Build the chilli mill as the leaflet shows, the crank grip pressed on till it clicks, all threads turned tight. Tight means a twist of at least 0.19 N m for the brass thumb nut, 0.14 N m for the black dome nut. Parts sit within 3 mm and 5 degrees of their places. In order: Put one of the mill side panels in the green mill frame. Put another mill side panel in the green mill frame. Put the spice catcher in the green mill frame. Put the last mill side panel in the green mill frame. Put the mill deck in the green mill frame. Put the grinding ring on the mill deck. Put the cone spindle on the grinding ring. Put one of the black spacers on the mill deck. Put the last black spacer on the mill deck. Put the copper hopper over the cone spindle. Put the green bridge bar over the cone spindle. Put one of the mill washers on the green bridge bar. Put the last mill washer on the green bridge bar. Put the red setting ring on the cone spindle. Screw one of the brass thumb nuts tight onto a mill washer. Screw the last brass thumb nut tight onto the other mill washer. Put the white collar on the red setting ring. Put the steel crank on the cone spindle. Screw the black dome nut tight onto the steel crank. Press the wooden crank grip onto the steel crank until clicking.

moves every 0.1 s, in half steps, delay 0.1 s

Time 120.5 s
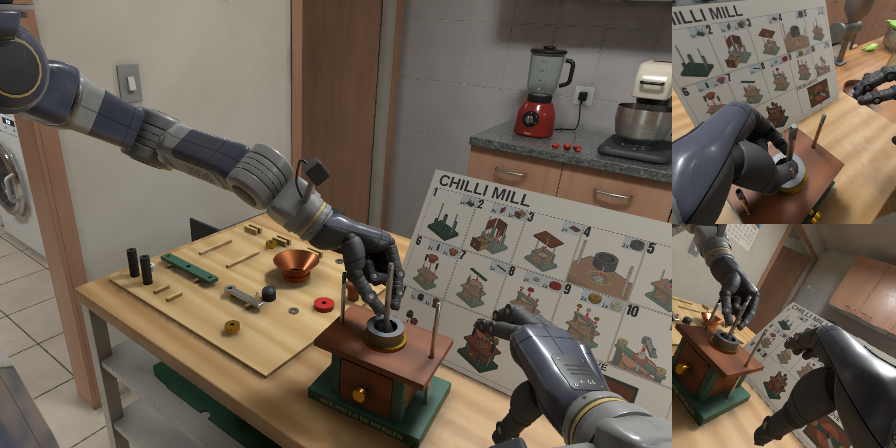C523 R544590356483575563500436577096t515488623i521606624m504606625r487607622l472604602e485567277 L518589390534578448415502447002t515465624i516442625m507455562r490457555l478458551e420554457

Li499496500m500501507r500501505l500501504
Lm500500504r500501503l501501506
Lm500500503r500500506l501501505
Li500499500m499499504
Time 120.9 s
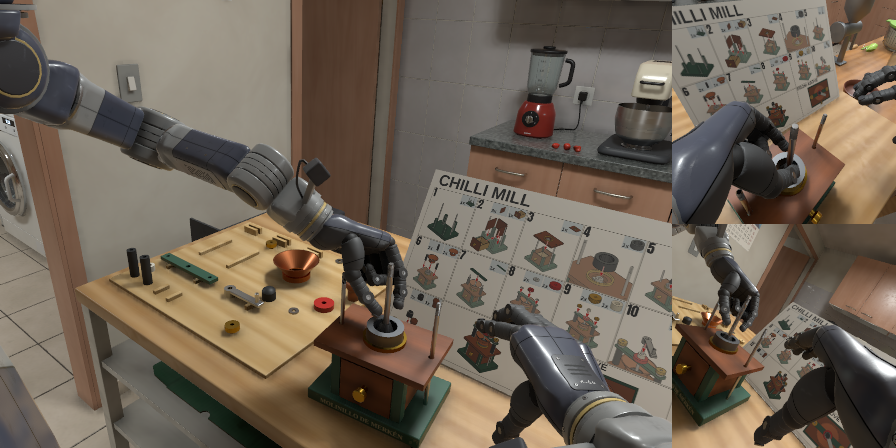C523 R544590356483575563500436577096t515488623i521606624m504606625r487607622l472604602e485567277 L518590390534578448415502447009t515471624i515435625m507457568r490459560l478460555e420554457

Lt500501500r500500504l500500502
Lm500499504r500500502
Ll500500501
Lm500500502
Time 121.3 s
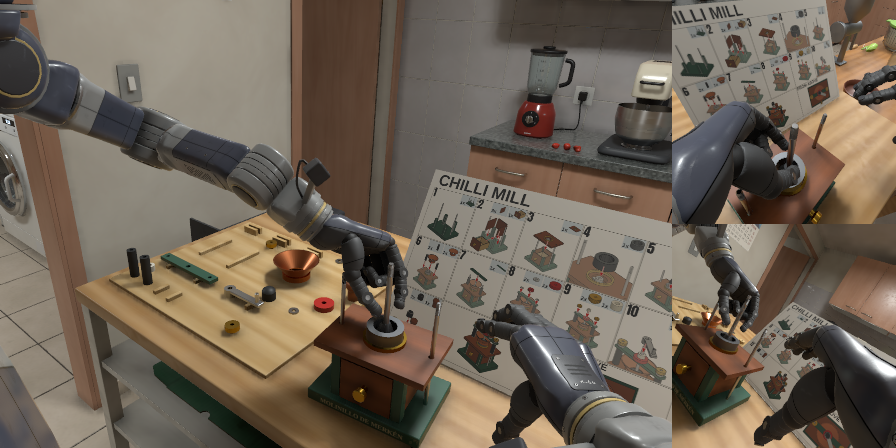C523 R544590356483575563500436577096t515488623i521606624m504606625r487607622l472604602e485567277 L518590390534578448415502447011t515471624i515434625m506456573r490460566l478461559e420554457

L495492503
L488478512
L486468516
L488466512
